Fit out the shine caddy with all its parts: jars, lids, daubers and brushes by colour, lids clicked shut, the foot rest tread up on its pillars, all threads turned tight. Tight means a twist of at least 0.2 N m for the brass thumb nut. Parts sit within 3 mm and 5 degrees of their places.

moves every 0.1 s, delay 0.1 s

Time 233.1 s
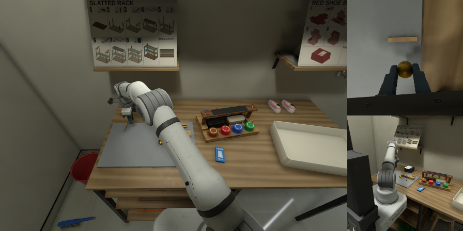C544 R437664410500600500494500600025e486575339 E500544

R553473503500502500500
R556478504500503499500
R558483504500503499500
R558486504500503500500
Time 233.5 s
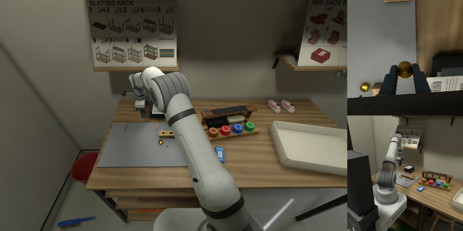C544 R458654412500600500497500600025e498559337 E500544

R559489503500503500500
R559490504500504500500
R559492504500504499500
R560492504500503499500
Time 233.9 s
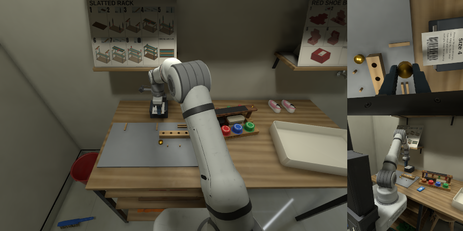C544 R482649413500600500502500600025e510550335 E500544

R560492504500503499500
R559492504500504500500
R559492504500504500500
R559492504500504500500
